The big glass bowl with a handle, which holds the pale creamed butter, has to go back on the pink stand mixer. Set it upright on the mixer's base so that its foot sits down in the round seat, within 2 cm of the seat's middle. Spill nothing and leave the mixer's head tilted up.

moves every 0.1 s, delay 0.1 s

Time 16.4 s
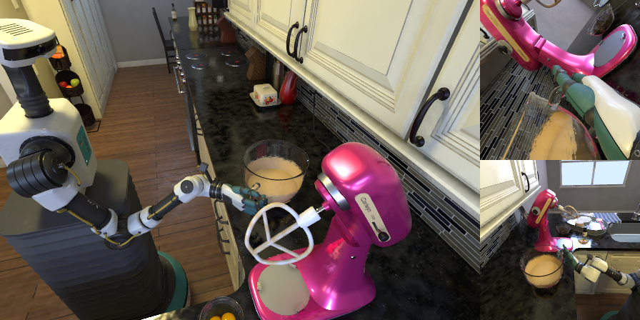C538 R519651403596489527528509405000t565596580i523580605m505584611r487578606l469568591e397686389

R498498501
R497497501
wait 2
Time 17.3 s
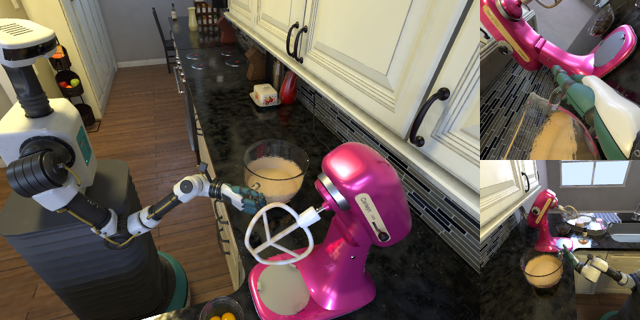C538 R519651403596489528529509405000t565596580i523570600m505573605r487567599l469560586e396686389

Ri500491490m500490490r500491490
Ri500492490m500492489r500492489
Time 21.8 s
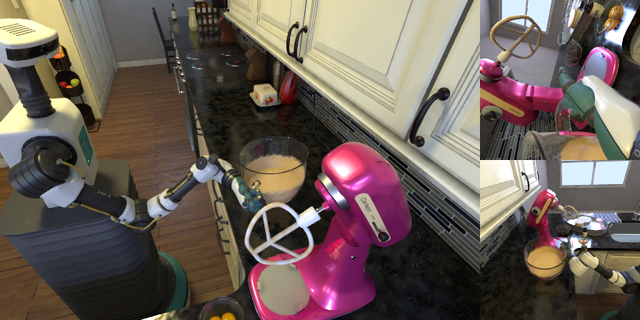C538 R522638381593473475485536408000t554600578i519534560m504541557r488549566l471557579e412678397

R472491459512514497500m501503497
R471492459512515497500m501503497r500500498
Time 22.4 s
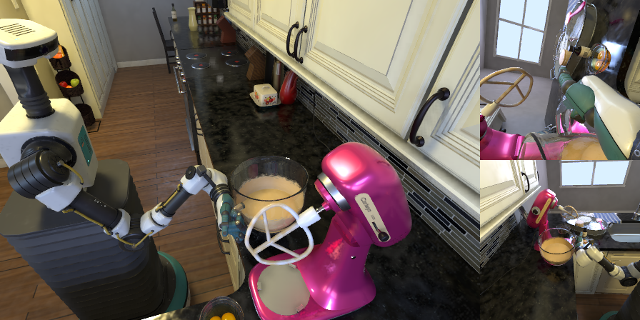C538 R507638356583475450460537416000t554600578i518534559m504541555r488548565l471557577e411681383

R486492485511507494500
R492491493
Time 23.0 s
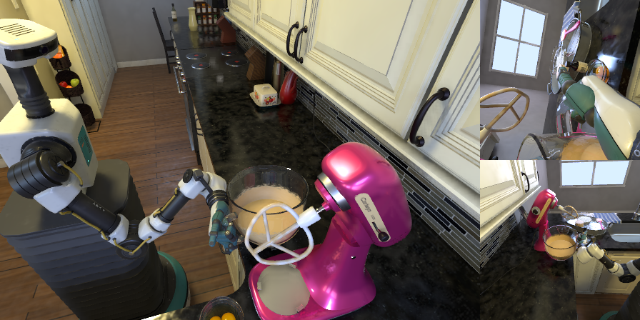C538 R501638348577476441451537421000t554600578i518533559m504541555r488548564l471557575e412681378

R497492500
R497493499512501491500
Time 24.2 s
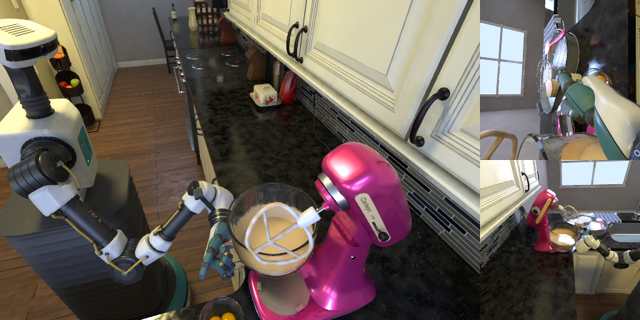C538 R498642327563482424440551438000t554600578i518533559m504541555r488548564l470557573e418675355

R503491475509504493500
R503492477509504492500l499497498
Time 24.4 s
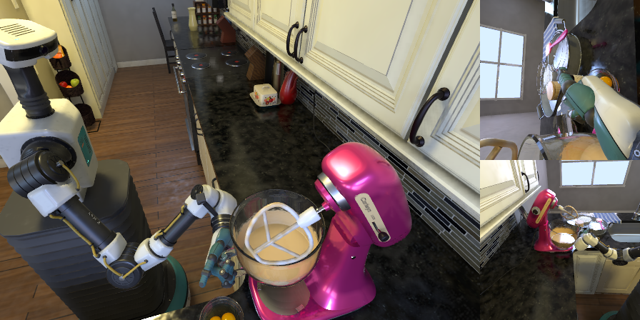C538 R498642322561482423438550440000t554600578i518533559m504541555r488548564l471557572e419673351

R502492480509503492500
R502491485509502491500
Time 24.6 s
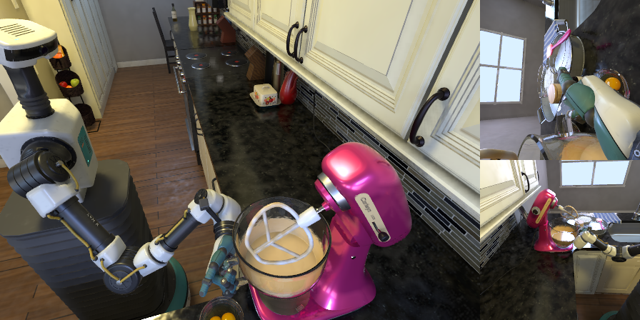C538 R499642316558483421435550442000t554600578i518533559m504541555r488548564l471557572e420670346

R501491490509501491500
R500492495
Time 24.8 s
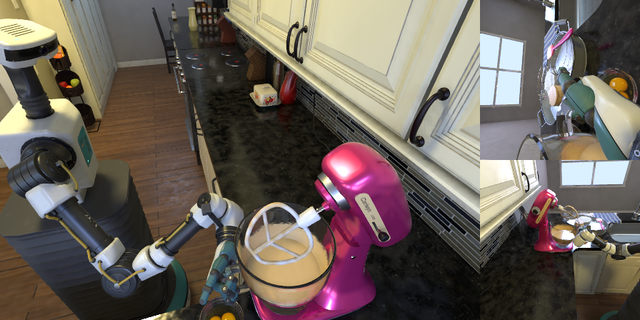C538 R500642312557483419434549443000t554600578i518533559m504541555r488548564l470557571e421668343

R499492499508500491500
R499492501
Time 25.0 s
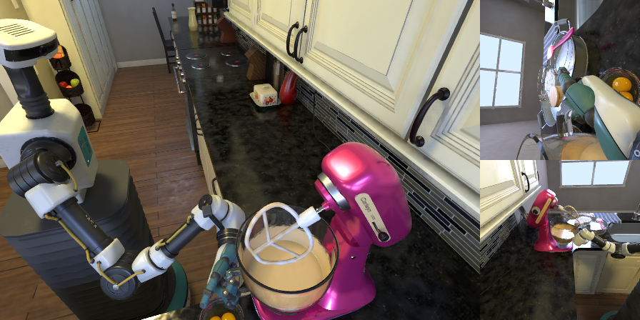C538 R500642311556484419434550444000t554600578i518533559m504541555r488548564l470557571e421667342

hold
R499492502509499489500
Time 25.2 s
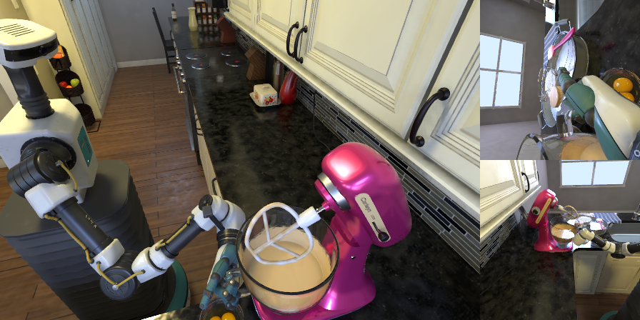C538 R500642310556484419433549444000t554600578i518533559m504541555r488548564l470557571e421667342

R499492502
R499492502508500489500
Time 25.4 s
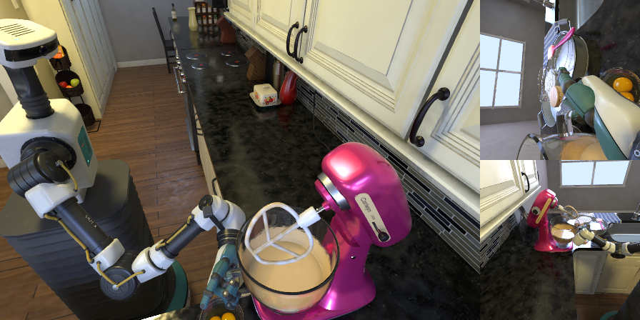C538 R500642310556484419434550444000t554600578i518533559m504541555r488548564l470557571e421667342

R499493502508500489500
R499493502508500489500
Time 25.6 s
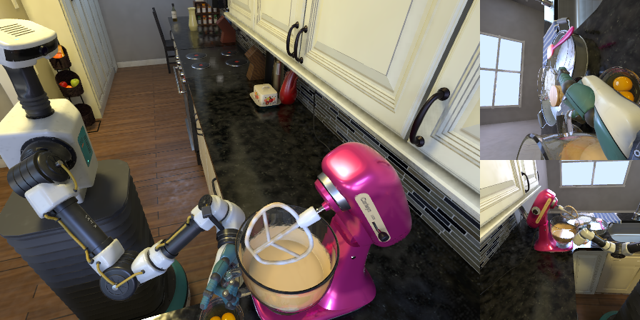C538 R500642310556483419434551444000t554600578i518533559m504541555r488548564l470557571e421667341

hold
hold
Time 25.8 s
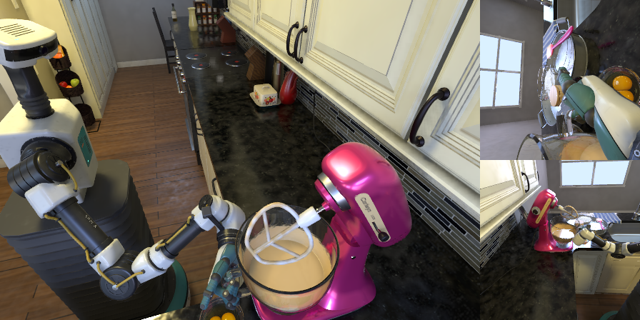C538 R500642310556483419435551444000t554600578i518533559m504541555r488548564l470557571e421667342

R500493502507499491500
R501494502506499494500
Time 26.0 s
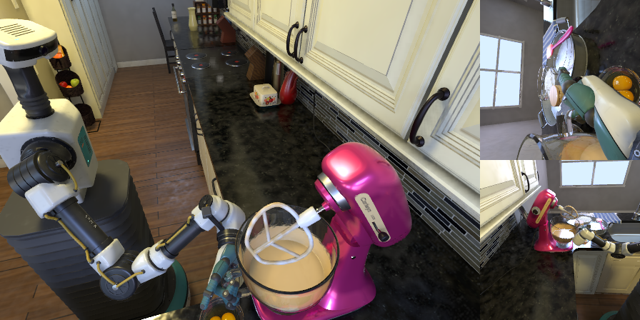C538 R500642310556483419435551444000t554600578i518533559m504541555r488548564l470557571e421667342

R502495502506499495500
R502496501507499495500
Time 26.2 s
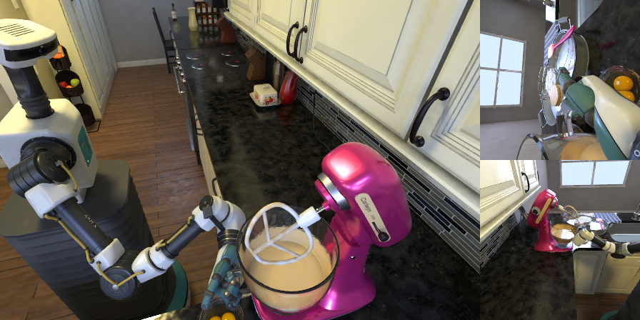C538 R501642310557483420434548443000t554600578i518533559m504541555r488548564l470557571e421667342

R501496501
R500496501509500492500
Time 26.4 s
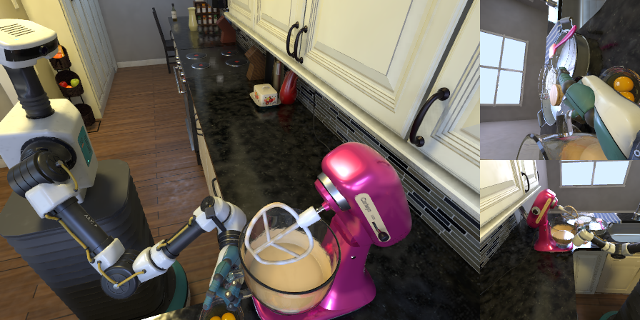C538 R502643310558484420433546442000t554600578i518533559m504541555r488548564l470557571e421668342

R499496501508500493500
R500496502507500495500
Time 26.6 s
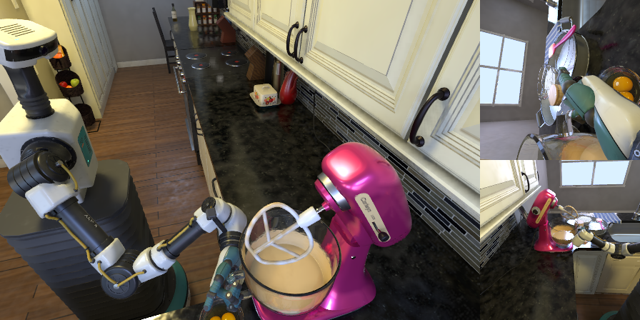C538 R502644310558485420432546443000t554600578i518533559m504541555r488548564l470557571e421668343

R500497502506499497500
R500498502505499499500
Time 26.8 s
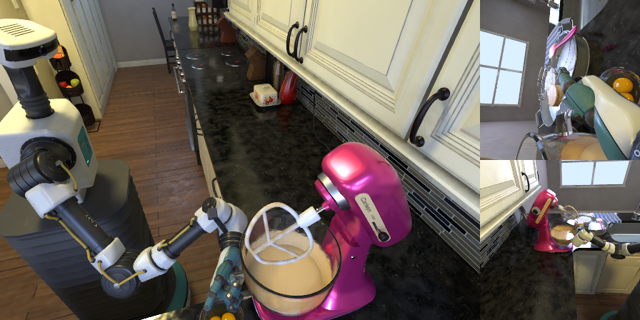C538 R502644310558486420431544443000t554600578i518534559m504541555r488548564l470557571e421668343

R499499502504499500500
R499500502503500500500r500500498
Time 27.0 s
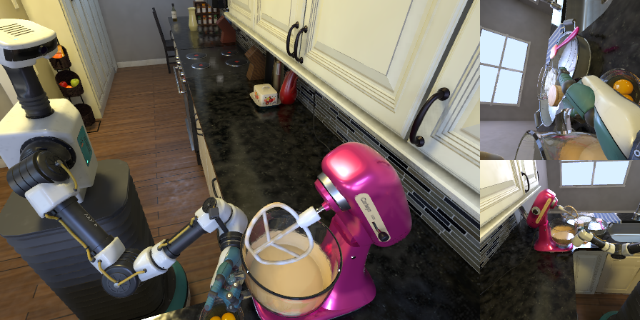C538 R502644310559488420430541442000t554600578i519535559m505541555r488548564l470556571e422668343

R499500502503500499500
hold
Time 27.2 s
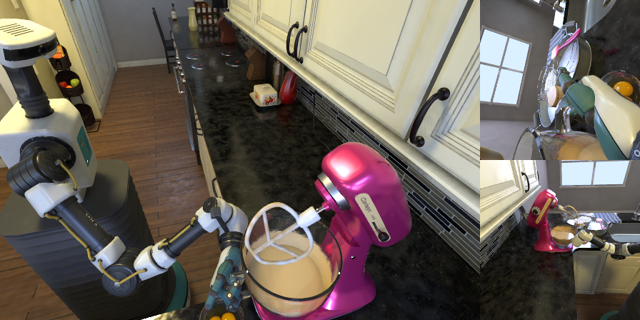C538 R503645310559489420428538442000t554600578i520535558m505542555r488548564l470555571e422668344

Rt503499501r500500498
Rt506498501
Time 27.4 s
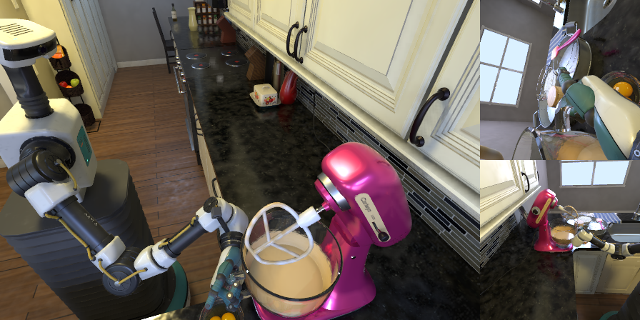C538 R503645310559489420428538442000t555600578i520535558m505542555r488548564l470555571e422668344

Rt508497502
R499502502495499504500i501504497m500501500r500499500l500499500
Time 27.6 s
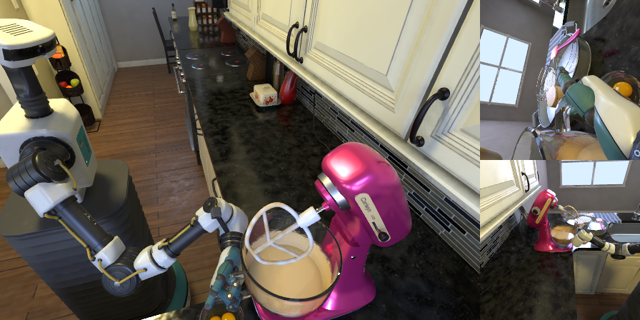C538 R503645310559490420428539442000t559598579i520535558m505542555r488547563l470555571e422668344

Ri501506515m500501519r500500513l500501506
R498503502t501499500i502521537m500516543r500514533l499507514
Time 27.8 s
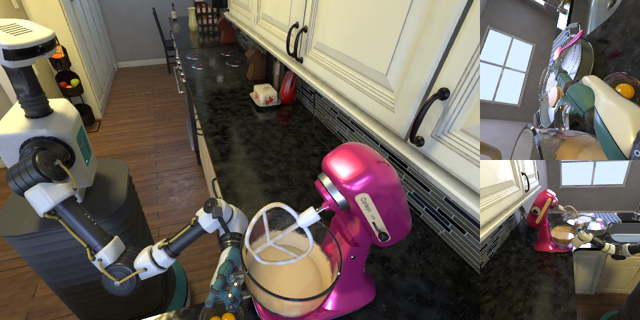C538 R503645311559489420427535441000t563597580i521536558m505542555r488547564l470555571e422668344

R498503500i502539542m500542552r499528537l499510517
R496502498500500500500i502541530m500542536r499527525l498511513
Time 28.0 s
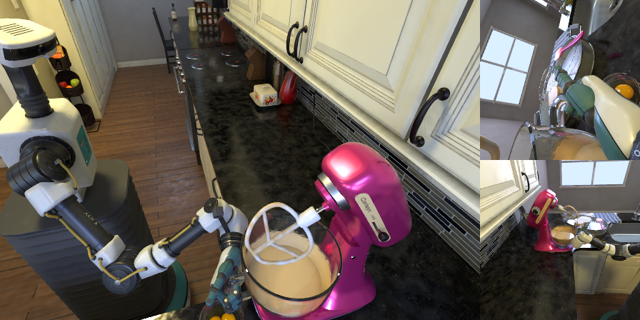C538 R503646311560488421427533440000t564596580i521546585m505547587r488552588l470558581e421669345

R494499498499500500500i501525510m500526513l499508506
R491498499i500511503m500510502r499509504
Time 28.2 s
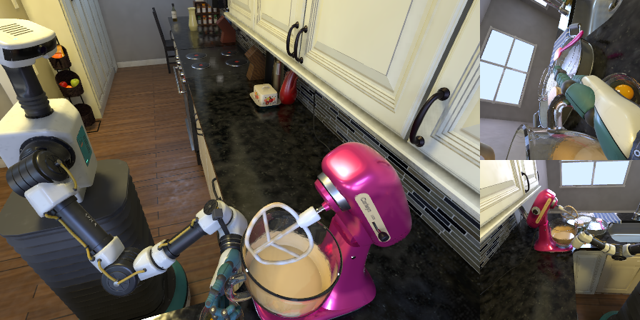C538 R502646310560488421427533440000t564596580i523575604m505579610r487572603l469566590e421669344

R490497499498501500500i500503501r500505502
R488497500495502501500
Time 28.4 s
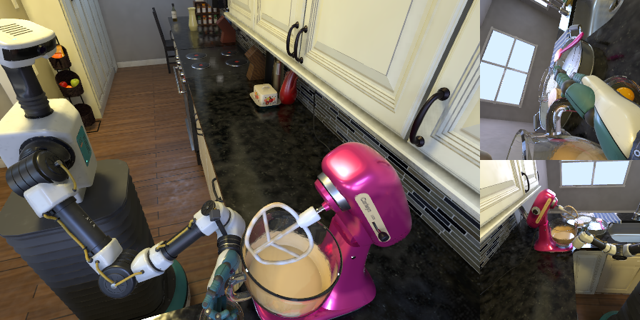C538 R500646310560488421427533440000t564596580i523580604m505583611r487576605l469568591e420669343

R486494505492503502500r500501500
R483490513489504502500
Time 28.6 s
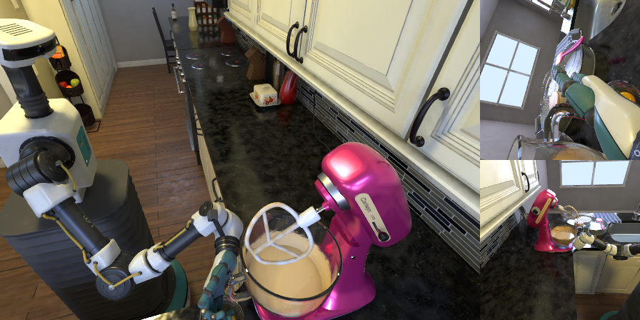C538 R498646310559485420426529440000t564596580i523580605m505584611r487578606l469568591e418670342

R480485523488504502500
R477481532488504502500
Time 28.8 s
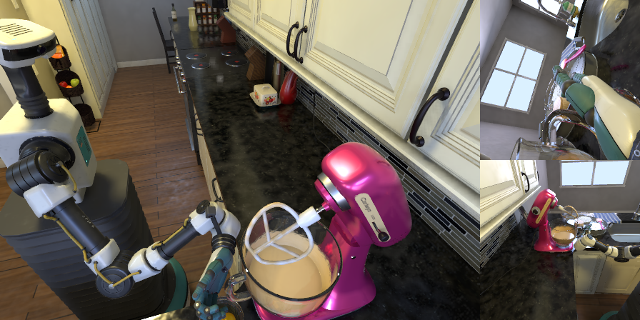C538 R495643313557480420423523440000t564596580i523580605m505584611r487578606l469568591e416673345

R475478539489504502500
R475478540490504501500
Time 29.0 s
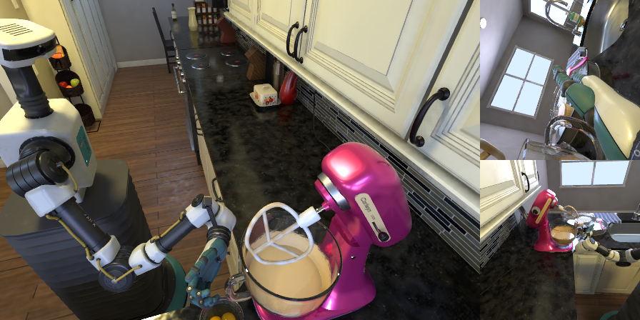C538 R490639320555474421422517440000t564596580i523580605m505584611r487578606l469568591e414676351

R480481534492503500500
R486487523494502500500
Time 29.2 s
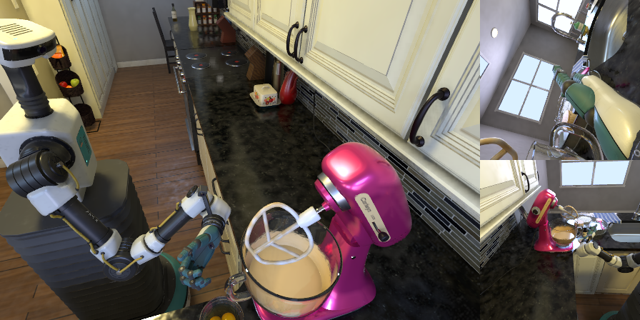C538 R485635328553470421420512441000t564596580i523580605m505584611r487578606l469568591e411680360

R493492511
hold
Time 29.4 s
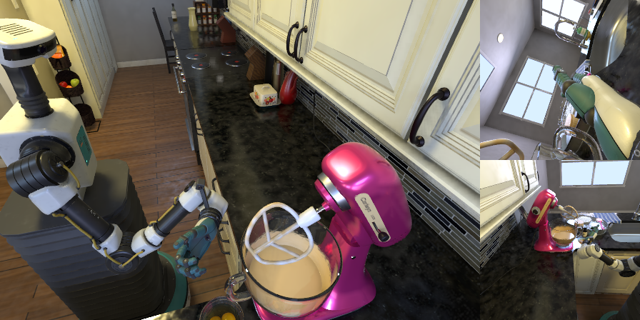C538 R483633332553468421419510442000t564596580i523580605m505584611r487578606l469568591e410682366

R499498500
hold
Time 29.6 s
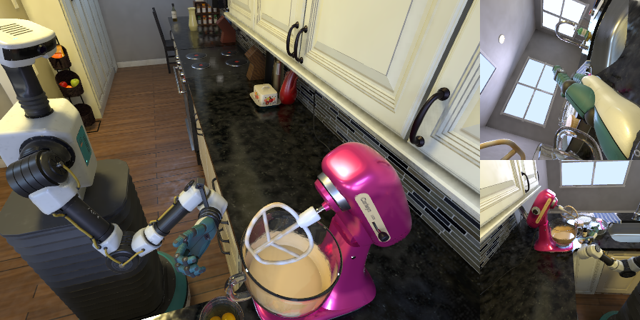C538 R483633332553467422419510442000t564596580i523580605m505584611r487578606l469568591e409682367

hold
hold
R499498502
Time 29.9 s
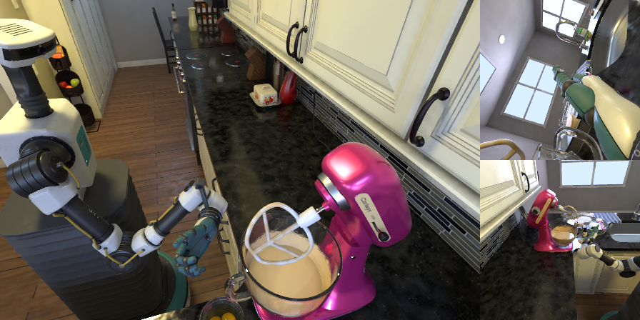C538 R483633332553467422419510442000t564596580i523580605m505584611r487578606l469568591e409682367

R499498502
hold
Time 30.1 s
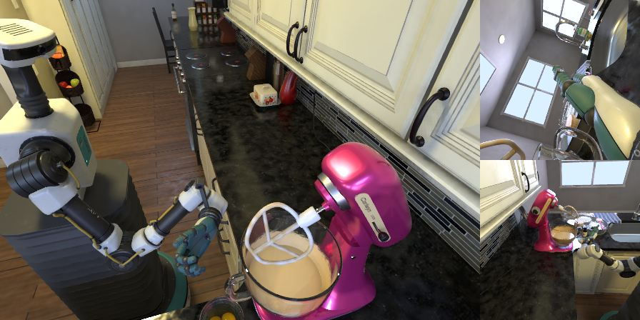C538 R483633332553467422419510442000t564596580i523580605m505584611r487578606l469568591e409682367

hold
hold
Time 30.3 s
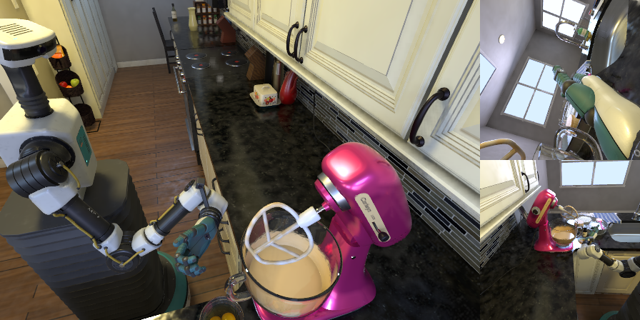C538 R483633332553467422419510442000t564596580i523580605m505584611r487578606l469568591e409682367

hold
hold
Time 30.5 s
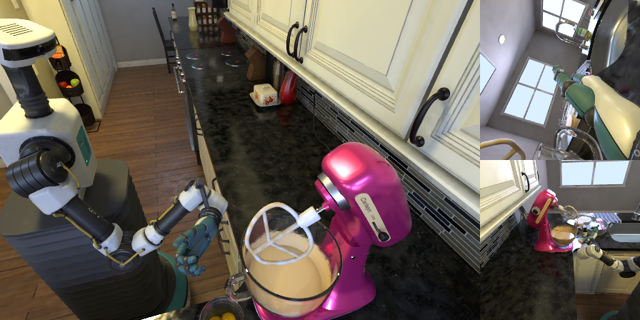C538 R483633332553467422419510442000t564596580i523580605m505584611r487578606l469568591e409682367

hold
hold
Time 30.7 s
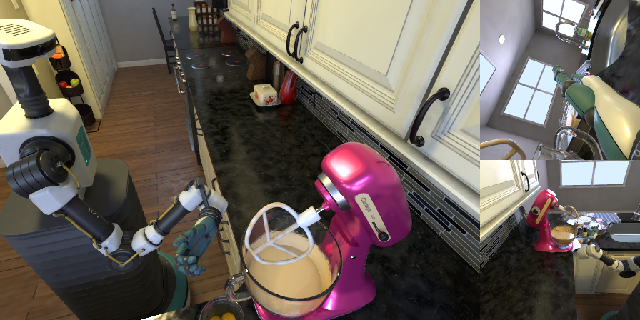C538 R483633332553467422419510442000t564596580i523580605m505584611r487578606l469568591e409682367

hold
hold
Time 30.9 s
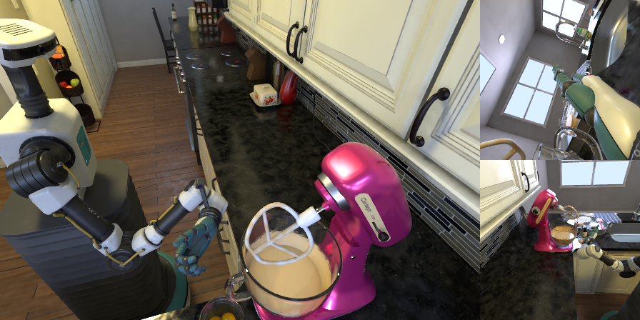C538 R483633332553467422419510442000t564596580i523580605m505584611r487578606l469568591e409682367

done
